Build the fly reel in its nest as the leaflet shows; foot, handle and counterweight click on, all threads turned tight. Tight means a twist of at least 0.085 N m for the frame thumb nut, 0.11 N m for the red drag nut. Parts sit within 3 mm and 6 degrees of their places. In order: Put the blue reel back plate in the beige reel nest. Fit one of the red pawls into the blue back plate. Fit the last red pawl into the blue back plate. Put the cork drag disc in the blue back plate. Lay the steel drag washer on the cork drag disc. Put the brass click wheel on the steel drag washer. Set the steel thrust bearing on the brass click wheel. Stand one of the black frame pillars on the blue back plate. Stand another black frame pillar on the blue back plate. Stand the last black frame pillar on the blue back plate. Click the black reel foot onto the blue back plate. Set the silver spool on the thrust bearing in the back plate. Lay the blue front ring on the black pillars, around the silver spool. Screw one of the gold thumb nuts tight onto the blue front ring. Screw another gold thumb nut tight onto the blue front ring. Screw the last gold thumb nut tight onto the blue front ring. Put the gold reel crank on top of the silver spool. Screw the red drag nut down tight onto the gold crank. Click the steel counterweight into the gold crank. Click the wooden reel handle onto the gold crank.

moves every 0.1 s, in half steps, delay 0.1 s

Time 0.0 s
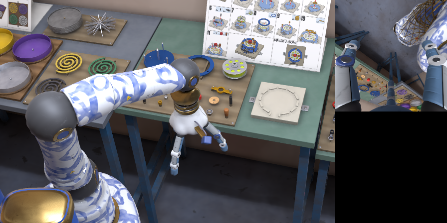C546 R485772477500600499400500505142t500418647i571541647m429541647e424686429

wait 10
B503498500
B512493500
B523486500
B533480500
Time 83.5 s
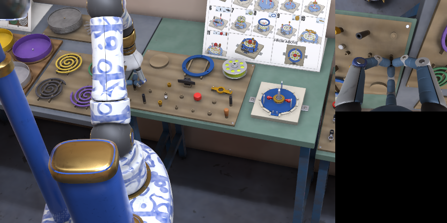C546 R435825598500600500428500569006t500489633i510506633m490506633e438703541

Ri494496495
Rm506497496
hold
hold
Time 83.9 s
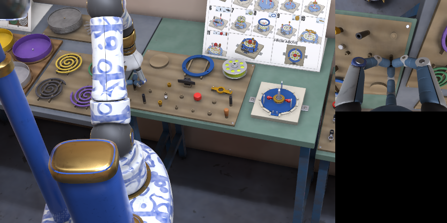C546 R435826598500600500428500569005t500489632i509505631m491505632e438703541

R500490500
R500480498
R508464497
R519454494
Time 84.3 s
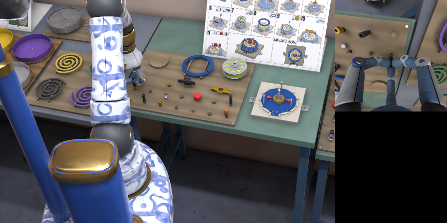C546 R435823598500600500428500569005t500489632i509505631m491505632e438702540

R543452488
R568462480
R593478474500502500500
R605490471
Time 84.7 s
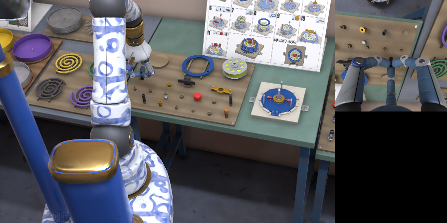C546 R446814595500600500428500569005t500489632i509505631m491505632e442698534

R613498467500502498500
R613500467498502498500
R613500467498504500500
R611500467
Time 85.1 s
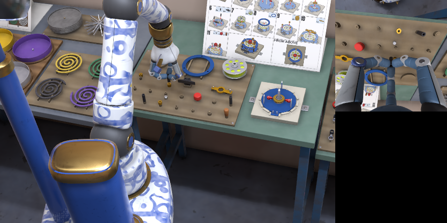C546 R466814589500600500429500570005t500489632i509505631m491505632e451696530

R613500467500502498500
R611498467500502498500
R611498467
R613500465500502498500
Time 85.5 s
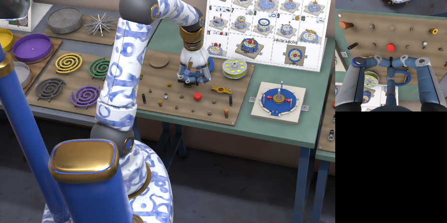C546 R492813582500600500430500572005t500489632i509505631m491505632e461697527

R613500467500504498500i495496496m504496496
R611498467e544522498
R611498467
R611500467500502498500
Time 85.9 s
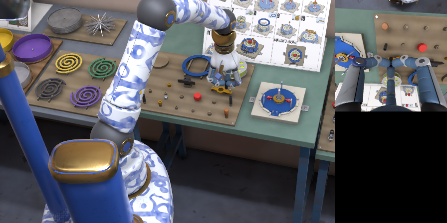C546 R516813575500600500431500573005t500489632i509505631m491504631e471701525

R611500467
R611500467500502498500
R611498467500504498500
R611498467
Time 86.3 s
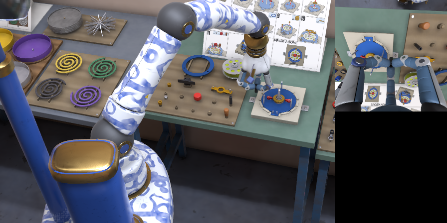C546 R539813568500600500432500574005t500489632i509505631m491504631e483708524

R601500470m505497497
R589500473500502498500
R566500481
R539500489
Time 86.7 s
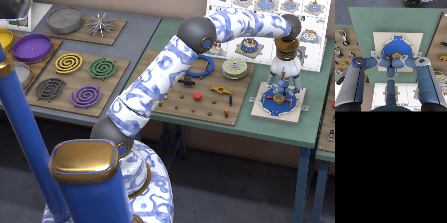C546 R559813563500600500434500575005t500489632i509505631m491505631e494718522

R518500496
hold
hold
hold
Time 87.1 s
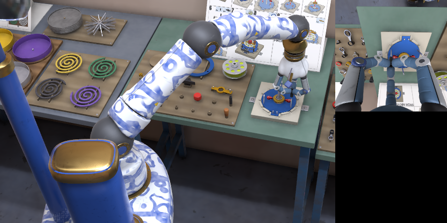C546 R563814562500600500434500575005t500489632i509505631m491505631e497722522

hold
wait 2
R500502498
R498504498
R498506498
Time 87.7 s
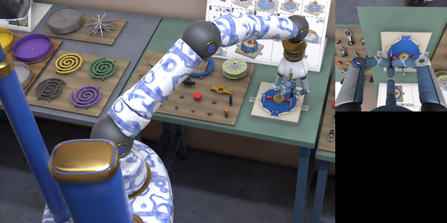C546 R563814562500600500434500575005t500489632i509505631m491505631e497722522

R498508500
R500510500
R500510500
R500510500
